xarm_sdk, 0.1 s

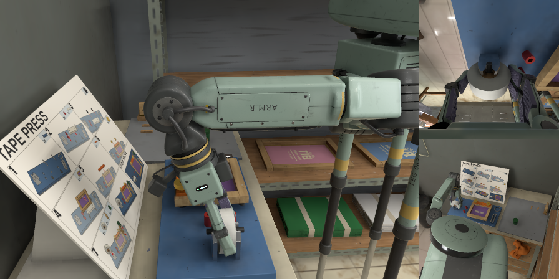R 683 231 926, -33 9 -94, -25 -97 -1, 74. Base. Camera 864 661 1311, -31 -86 -42, -94 34 0
arm.set_servo_cartesian([683.1, 231.4, 925.6, -179.6, 19.8, -14.5])
arm.set_gripper_position(524)
base.move(0.0, 0.0, 0.0)

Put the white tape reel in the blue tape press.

arm.set_servo_cartesian([683.2, 231.5, 923.4, -179.6, 19.8, -14.5])
arm.set_gripper_position(437)
base.move(-0.1, 0.0, 0.0)
